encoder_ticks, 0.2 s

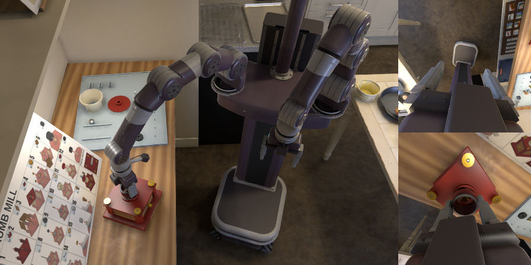R joints 30 57 21 58 0 44 1, 504 -446 144, 0 0 -100, -53 -85 0, 59. L joints -25 7 16 117 0 40 25, 346 56 336, 0 0 -100, 0 -100 0, 94. Torso joints 880. Base. Camera 1048 -1 1292, -60 -18 -78, -30 95 0
2391,2696,2287,2705,2052,2549,2064,59,1766,2123,2229,3381,2049,2507,2329,94,880,0,0,2048

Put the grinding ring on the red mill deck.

2388,2694,2293,2710,2045,2534,2066,49,1766,2123,2229,3381,2049,2506,2329,94,880,0,0,2048
